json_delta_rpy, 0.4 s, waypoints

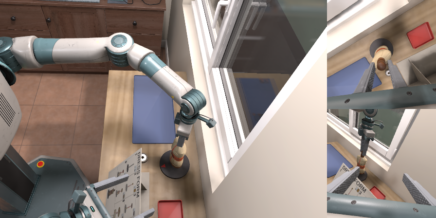R 629 -191 400, 71 56 -43, 67 -72 17, 128. L 773 97 259, 0 0 -100, -23 -97 0, 37. Base. Camera 666 -423 1189, 2 58 -81, 99 9 8

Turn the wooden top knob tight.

{"right": {"position": {"x": 0.1, "y": -0.2, "z": -0.1}}, "left": {"position": {"x": 0.6, "y": -0.1, "z": -0.1}, "rotation": {"roll": 0.1, "pitch": 0.0, "yaw": 59.5}}, "base": {"forward": -0.1, "left": 0.1, "turn_left": 0.0}}
